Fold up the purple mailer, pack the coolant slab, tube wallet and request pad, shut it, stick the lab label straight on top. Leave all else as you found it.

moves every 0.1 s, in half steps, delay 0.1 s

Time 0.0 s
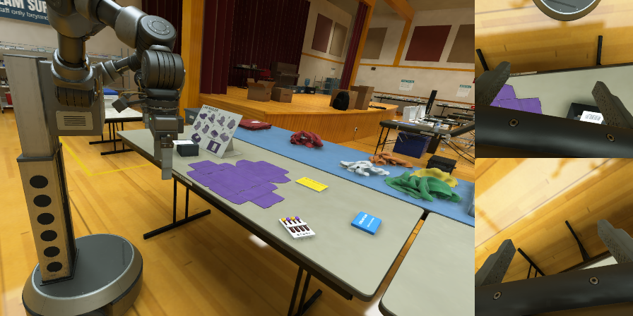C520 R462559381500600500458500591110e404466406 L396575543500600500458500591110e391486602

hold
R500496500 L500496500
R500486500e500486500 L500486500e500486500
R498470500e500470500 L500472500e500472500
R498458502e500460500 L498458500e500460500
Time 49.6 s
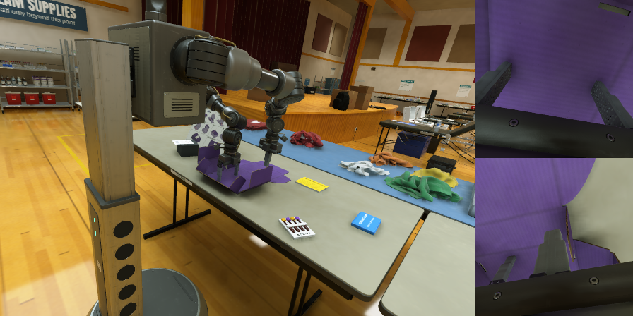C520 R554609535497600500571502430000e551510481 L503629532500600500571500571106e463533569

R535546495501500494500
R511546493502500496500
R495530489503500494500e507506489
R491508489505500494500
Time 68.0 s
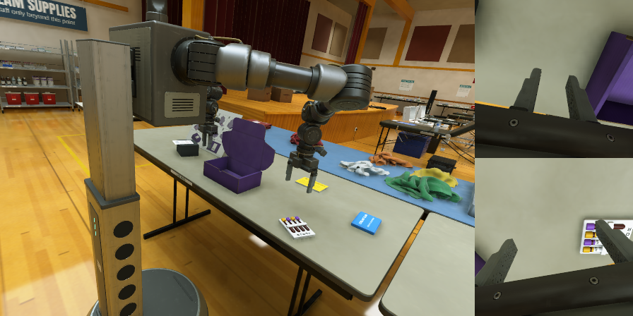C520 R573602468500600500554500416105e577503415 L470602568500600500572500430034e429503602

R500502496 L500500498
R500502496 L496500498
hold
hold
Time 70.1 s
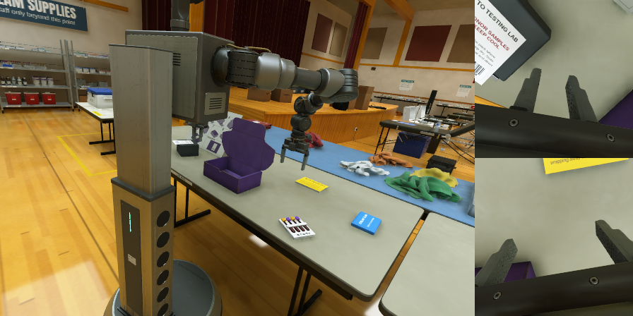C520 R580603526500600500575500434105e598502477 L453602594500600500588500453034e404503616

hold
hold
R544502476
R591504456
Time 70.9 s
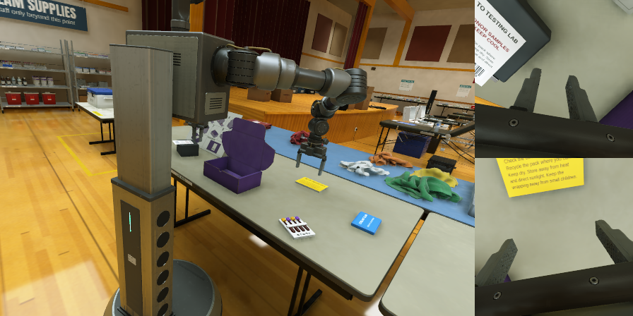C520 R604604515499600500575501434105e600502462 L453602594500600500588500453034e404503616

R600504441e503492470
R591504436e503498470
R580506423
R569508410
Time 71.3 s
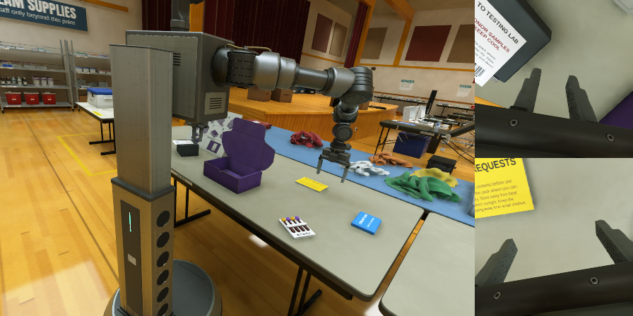C520 R625605501499600500575501434105e601502455 L453602594500600500588500453034e404503616

R558508401
R552508395
R548508394
R549508392
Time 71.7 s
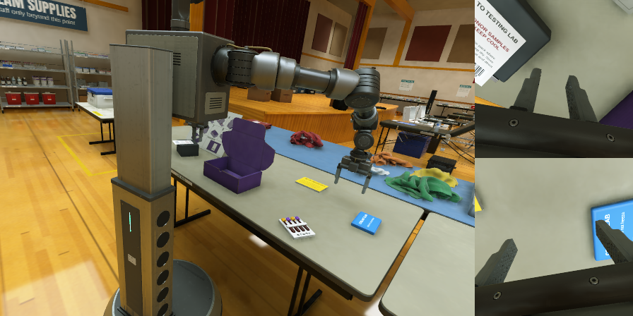C520 R636606483499600500575501434105e600503446 L453602594500600500588500453034e404503616

R549510390
R546508398
R528504438
hold
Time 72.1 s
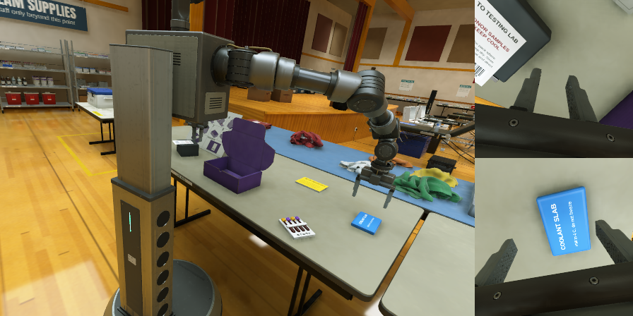C520 R647609458499600500575501434105e599505436 L453602594500600500588500453034e404503616

hold
R498498502
R496506498
R489540487
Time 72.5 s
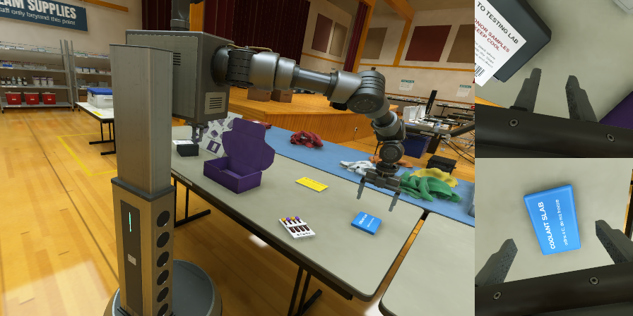C520 R648608457500600500575500434105e599505436 L453602594500600500588500453034e404503616

R482572480
R485580485
R494570495
R500550502
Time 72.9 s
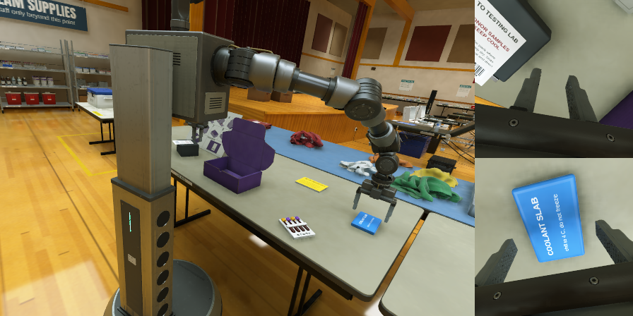C520 R645623454499600500575501434105e598514439 L453602594500600500588500453034e404503616

R500532500
R498516498
hold
R500500502
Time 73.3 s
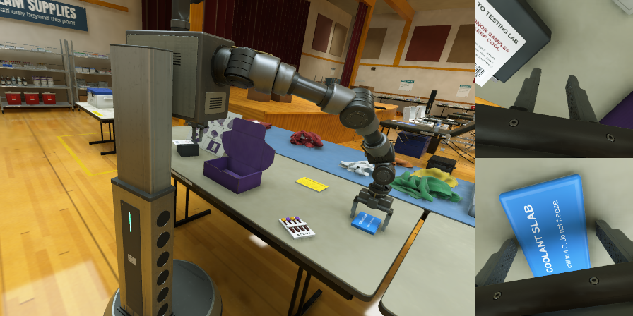C520 R645629454499600500575500434105e598518441 L453602594500600500588500453034e404503616

hold
hold
R500498500500500500467
hold
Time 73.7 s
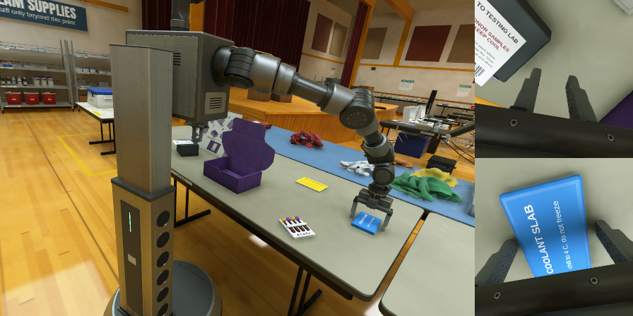C520 R645629454500600500575500434105e598518441 L453602594500600500588500453034e404503616

hold
hold
hold
hold
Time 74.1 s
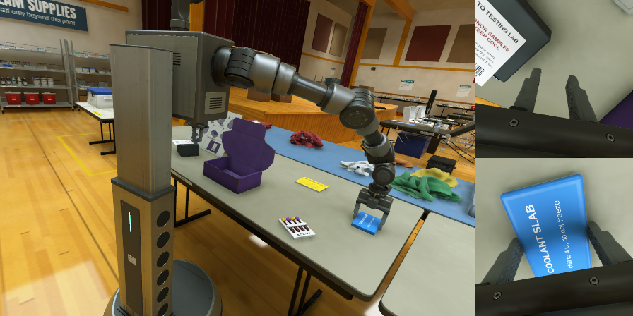C520 R645629454500600500575501434084e598518441 L453602594500600500588500453034e404503616

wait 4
R498498502
hold
hold
hold
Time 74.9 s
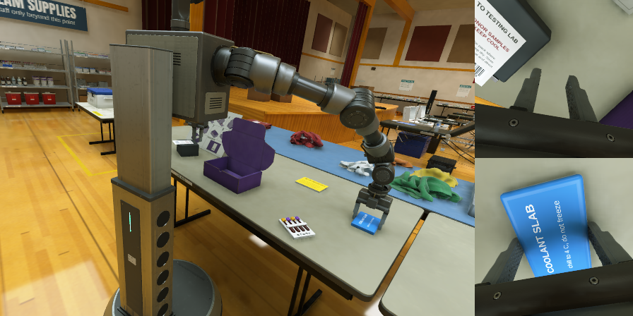C520 R645629454500600500575501434084e598517441 L453602594500600500588500453034e404503616

R500462500 L463500525
R500426502500502500500 L427500549
R499406512500510500500 L408500559
R498402526500520500500 L412500554
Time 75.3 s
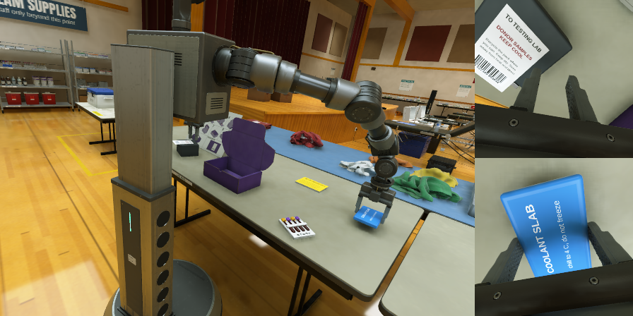C520 R645617455500600500573500432084e599509436 L441602602500600500588500453034e390502616

R502398542500532500500 L448500535
R507400555498542500500 L485500513
R510406561498548502500
R506406563500548502500
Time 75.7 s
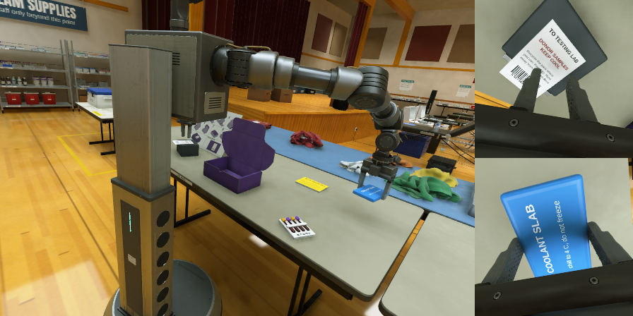C520 R646595466500600500550500414084e599500435 L434602607500600500588500453034e382502616

R488416565500548500500
R469430569500548500500
R449456571500548500500e501478514
R431480572500548500500e501482508
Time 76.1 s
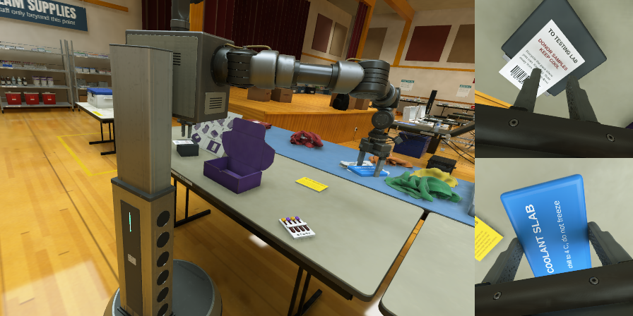C520 R640581481500600500516500401084e600494439 L434602607500600500588500453034e382502616

R420510557500548500500e500496498
R414534538500548502500
R416556514502546502500
R418570498502548500500
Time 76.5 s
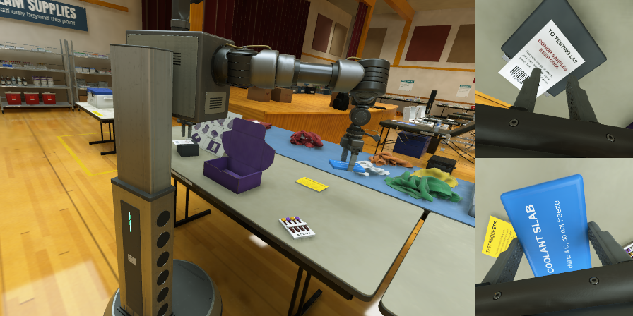C520 R623587489501600500481500402084e600496438 L434602607500600500588500453034e382502616

R419580486502548502500
R423578483502544502500
R453548487500528500500
R482516494500510500500
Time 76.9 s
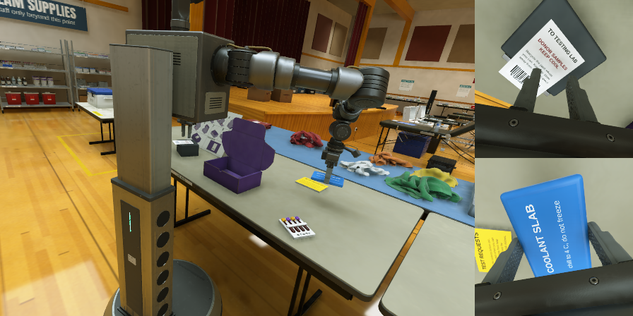C520 R608602487501600500452500412084e599502435 L434602606500600500588500453034e382502616

hold
hold
hold
hold
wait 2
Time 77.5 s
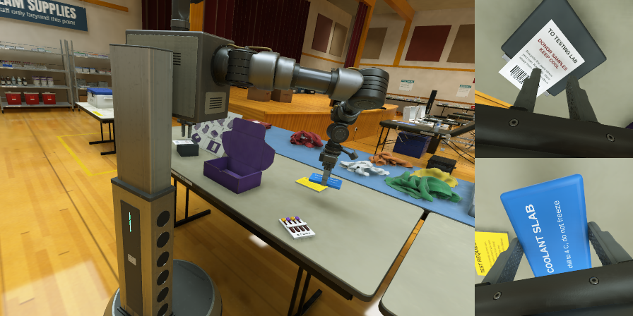C520 R608602487500600500452500412084e599502435 L434602607500600500588500453034e382502616

L498500502
hold
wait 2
B497500495
B490500482
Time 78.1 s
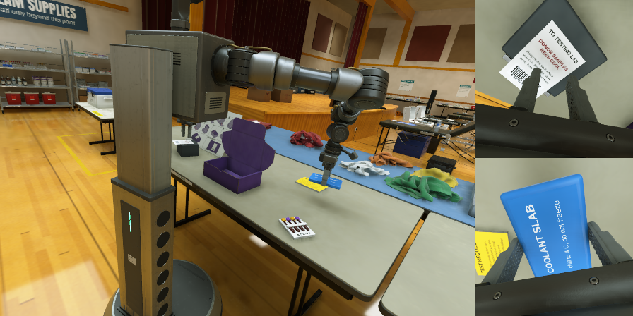C520 R608602486500600500452500412084e599502434 L434602607500600500588500453034e382502615

R498498496 L500498498 B479501464
B471501448
R497496486 L501492490 B466502439
B465502437
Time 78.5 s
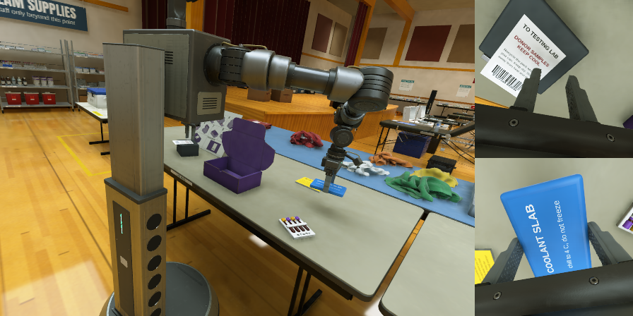C520 R603602460500600500442500418084e585502403 L444602599500600500582500443034e396502613

B468502443
R499498506 L498504504 B475501458
B485501475
R501498508 L497504506
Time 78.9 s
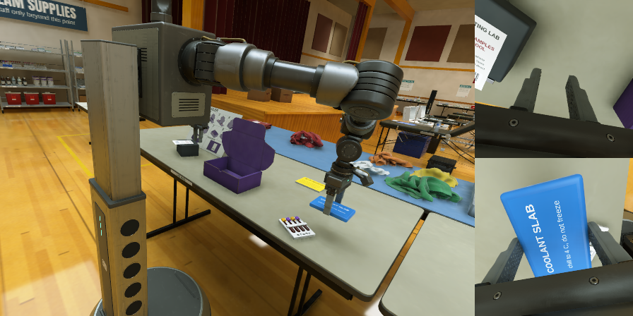C520 R591602423500600501430501428084e568502375 L455602586500600500572500431034e409502609

R505500511
hold
hold
L496498498
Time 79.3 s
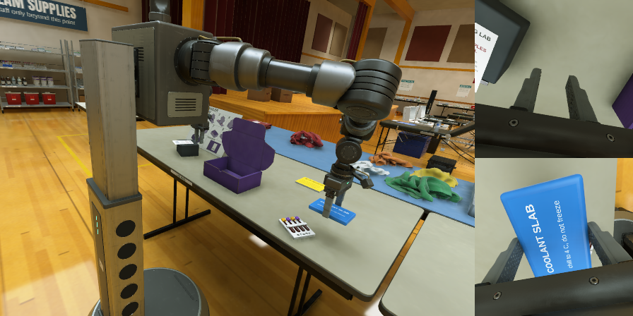C520 R591602424500600500430500428084e568502376 L456602586500600500572500431034e409502609

hold
hold
R500500502
hold
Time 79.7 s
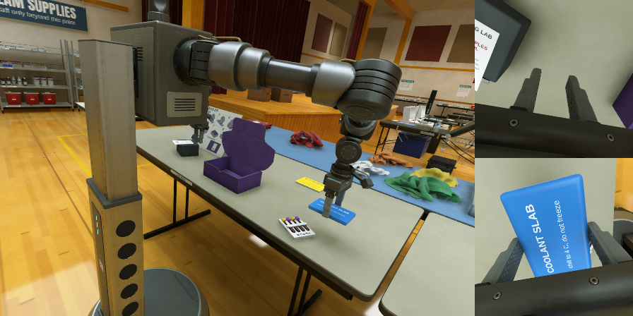C520 R591602423500600500430500428084e568502376 L456602586500600500572500431034e408502609

hold
R466498539
R432500578
R421500595
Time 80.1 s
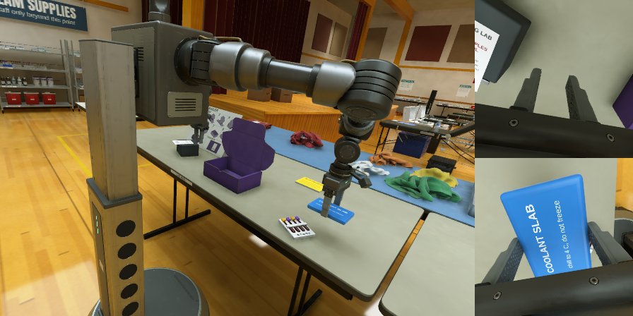C520 R586602429501600500430500429084e571503381 L456602586500600500572500431034e408502609

R420500599
R422500597e528508587
R421502593e525510599
R421502593e520512608
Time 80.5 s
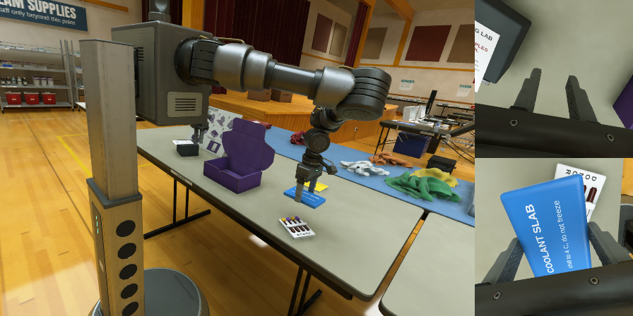C520 R569603450501600500430500429084e576506400 L456602586500600500572500431034e408502609

R421500595e513516614
R421500595e504516623
R421500595e496516624
R421500595e487498635
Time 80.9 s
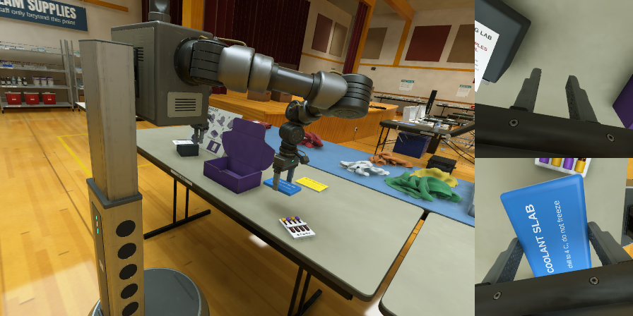C520 R552603470501600500430500429084e578510426 L456602586500600500572500431034e408502609

R421500593e479492633
R421500593e467500629
R423500593e460504619
R423500593e450492620
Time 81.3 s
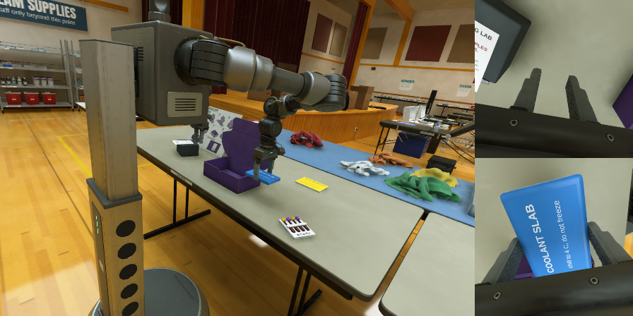C520 R535604491500600499430500429084e571509454 L456602586500600500572500431034e408502609

R421500595e443486617
R421500595502500500500e436496606
R423500591e431502596
R423500593
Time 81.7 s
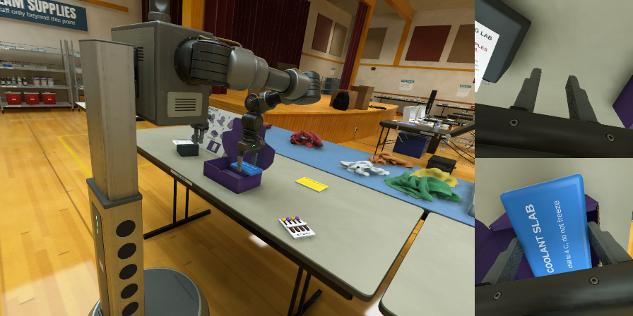C520 R518604512500600500430500429084e557508478 L456602586500600500572500431034e408502609

R429500586
R453500554
R482498518
hold
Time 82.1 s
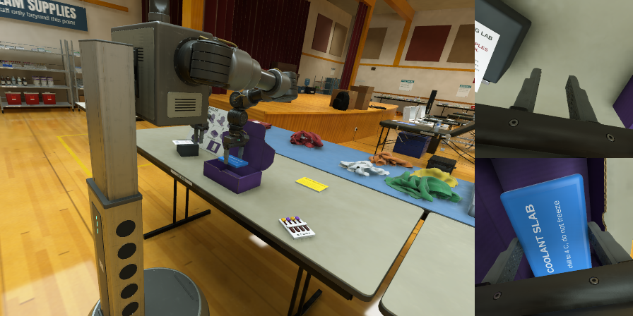C520 R506604526500600500430500429084e546510489 L455602586500600500572500431034e408502609

hold
hold
hold
R500540502
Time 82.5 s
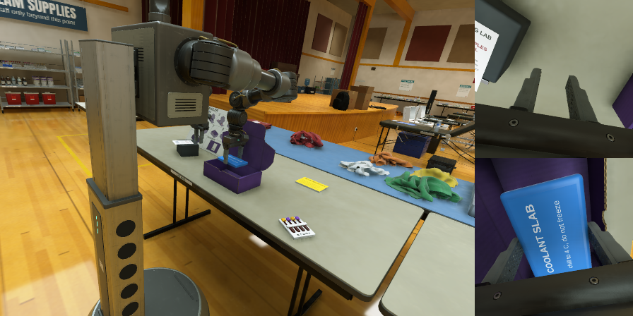C520 R506604526500600500430500429084e546510489 L456602586500600500572500431034e408502609

R502580500
R502594498
R502590498e480558498
R500566498
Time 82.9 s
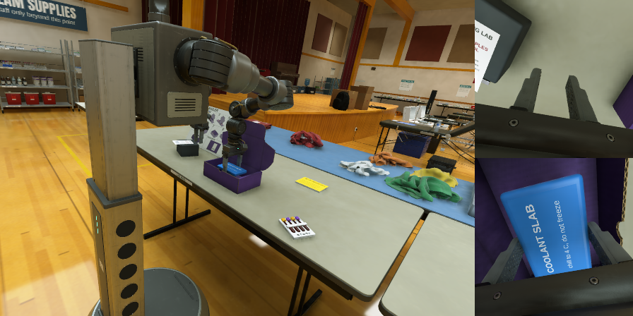C520 R507618526500600500430500429084e544520489 L456602586500600500572500431034e408502609

R498538498500500500517
R498520498
R500508500
R500504498
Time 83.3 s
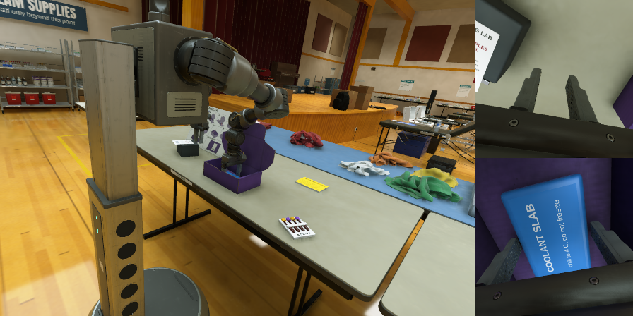C520 R507628526500600500430500429101e541526488 L455602586500600500572500431034e408502609

R500502498
hold
hold
R500446500
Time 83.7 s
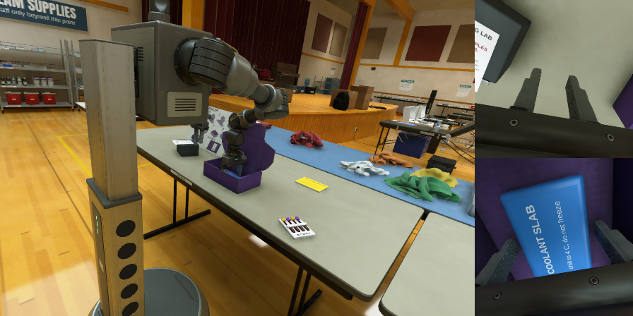C520 R507629526500600500430500429101e541526488 L456602586500600500572500431034e408502609

R500394498500502500507
R509384489e535416495
R519406472500504500500
R540444442500508500500
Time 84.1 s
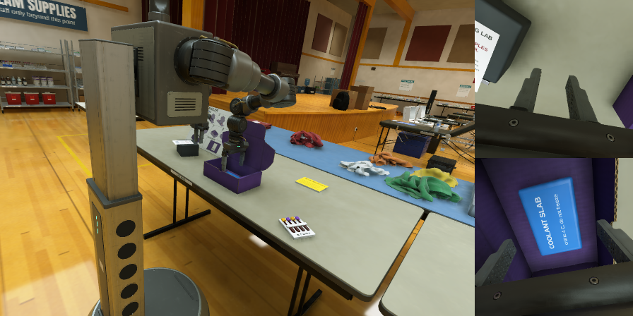C520 R508607523500600500429500430108e549511486 L455602586500600500572500431034e408502609

R563482412500512500500
R572502394500514500500
R573504390500514502500e570498398
R573504390498514502500e565494392
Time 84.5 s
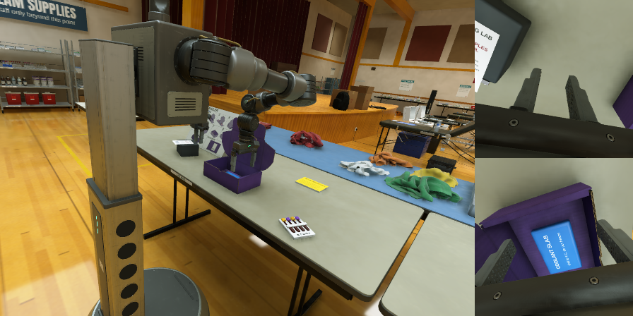C520 R522605502500600501422501437108e564510467 L456602586500600500572500431034e408502609

R571504392498514500500e557494387
R568504396500514500500e548496380
R570504394500514500500e541496369
R573506390498516500500e533492363
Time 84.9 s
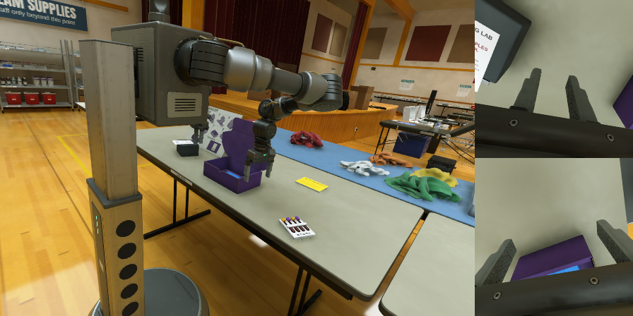C520 R538606479500600501416500446108e575509440 L455602586500600500572500431034e408502609

R573506392498516500500e521492361
R570504394500514500500e510488358
R568504394500514500500
R570504396500514500500
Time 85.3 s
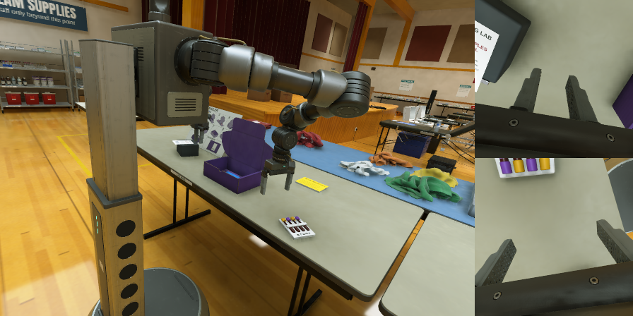C520 R553607456500600500410500456108e578507410 L456602586500600500572500431034e408502609

R570506394500514500500
R571506392500514500500
R566504402500514500500
R542502438
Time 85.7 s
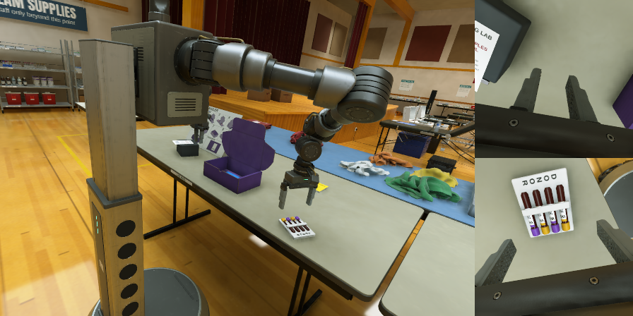C520 R568609433499600501406500465108e571505382 L456602586500600500572500431034e408502609

R514500481498502498500
hold
hold
hold
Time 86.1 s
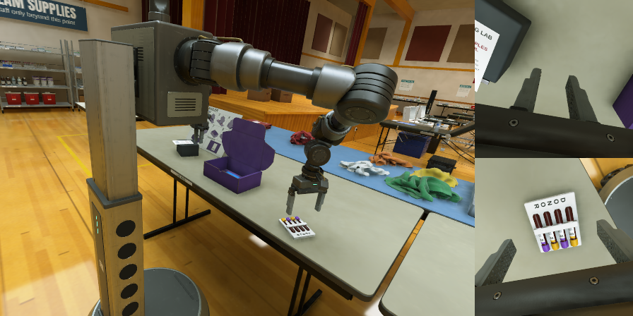C520 R570609431500600500406500466108e570505380 L456602586500600500572500431034e408502609

hold
hold
R500500498
hold
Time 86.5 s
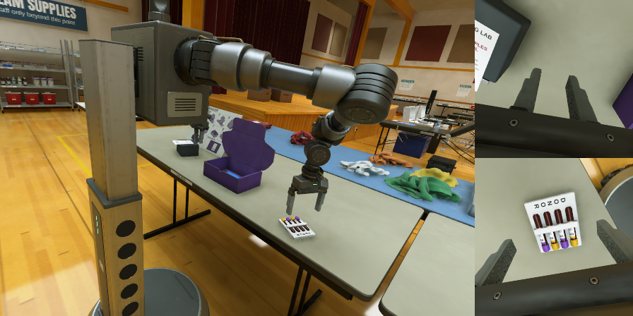C520 R570609430500600500406500466108e570505380 L456602586500600500572500431034e408502609

hold
hold
hold
R494540518e513514533
R489578533e520536562
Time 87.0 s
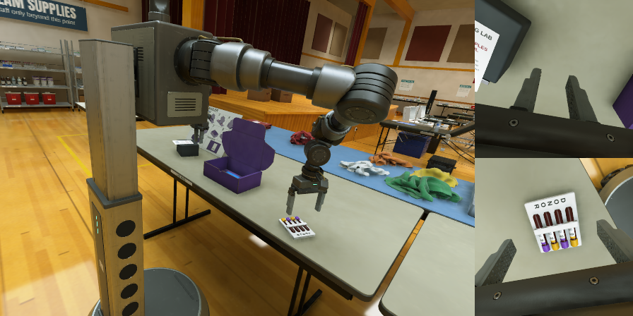C520 R570609431500600500406500466108e571506383 L456602586500600500572500431034e408502609

R492586525e513546551
R497572510e503542528
R500552500e500530518
R498532498e501514510
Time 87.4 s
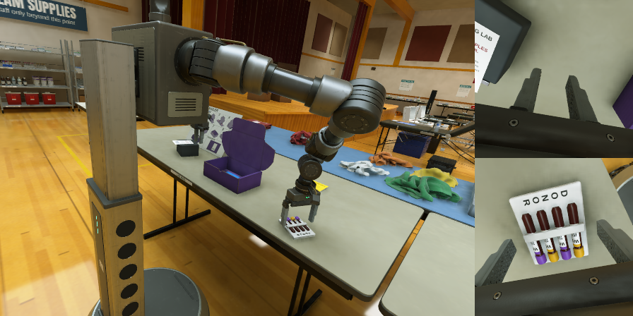C520 R569627435500600499406500466108e573514392 L456602586500600500572500431034e408502609

R498514498
hold
hold
R500500500500500500470
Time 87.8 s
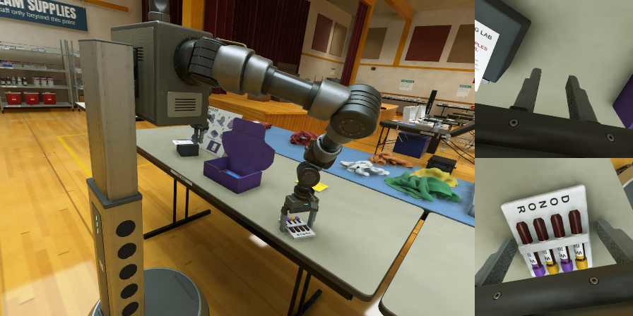C520 R569630435500600500406500466108e573515392 L456602586500600500572500431034e408502609

hold
hold
hold
hold
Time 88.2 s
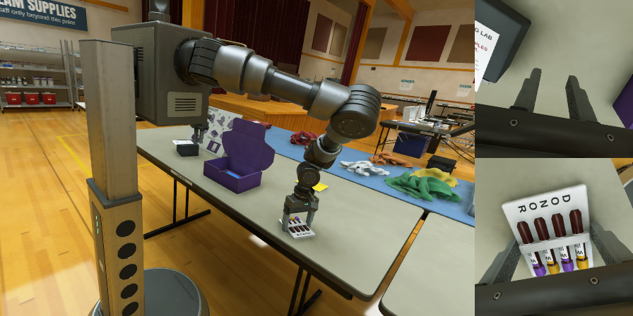C520 R569630435500600500406500466090e573515392 L456602586500600500572500431034e408502609

hold
hold
hold
R500464500
R498432504
